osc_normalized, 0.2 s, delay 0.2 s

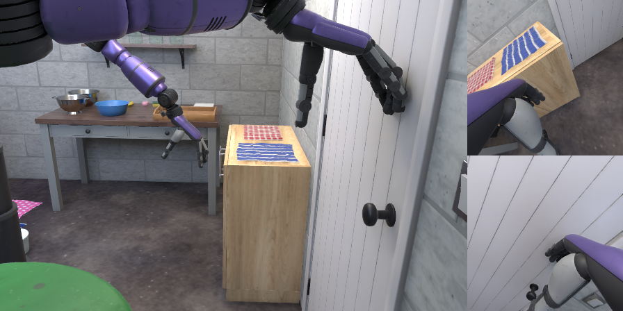R 1050 -354 1248, 22 -2 -98, 97 -9 22, 168, tips 26 -19 216, 37 181 219, 8 173 221, -22 184 213, -49 181 180. L 604 721 750, -26 -1 -97, -97 -2 26, 168, tips 26 19 216, 37 -182 218, 7 -183 219, -22 -184 213, -49 -181 180. Camera 737 -1168 1419, 7 94 -32, 100 -7 2

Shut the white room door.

[-0.144, -0.140, -0.029, -0.041, -0.041, 0.035, -1.00, 0.000, 0.000, 0.000, 0.000, 0.000, 0.000, 0.000, 0.022, -0.008, 0.000, 0.000, 0.000, 0.000, 0.000, 0.000, -0.001, 0.000, 0.000, 0.000, 0.000, 0.000, -1.00, 0.000, 0.000, 0.000, 0.000, 0.000, 0.000, 0.000, 0.000, 0.000, 0.000, 0.000, 0.000, 0.000, 0.000, 0.000]
